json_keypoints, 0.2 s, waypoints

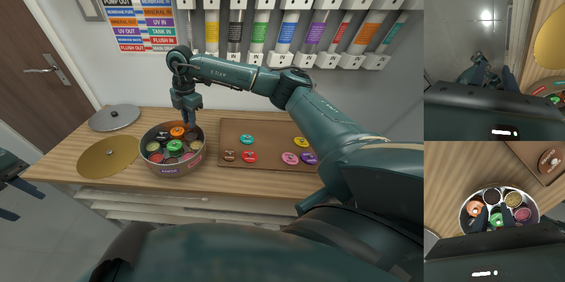R 523 -148 933, 1 0 -100, -94 -35 0, 28. L 383 265 950, -1 -1 -100, 71 -70 0, 36. Base. Head -26 44. Camera 103 -36 1251, 64 -31 -70, -44 -90 0
{"right": {"points": [522.4, -147.8, 1053.1, 545.5, -139.9, 933.2, 500.9, -156.6, 933.0]}, "left": {"points": [383.5, 265.3, 1069.8, 402.6, 245.1, 949.7, 363.1, 284.3, 949.8]}, "base": [0.0, 0.0, 0.000], "head": [-0.455, 0.772]}

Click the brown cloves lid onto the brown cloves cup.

{"right": {"points": [481.6, -180.8, 1052.0, 504.0, -173.1, 932.0, 459.3, -189.4, 932.1]}, "left": {"points": [382.8, 265.9, 1069.9, 401.8, 245.1, 950.0, 362.8, 284.8, 949.8]}, "base": [-0.5, 0.1, 0.000], "head": [-0.451, 0.770]}
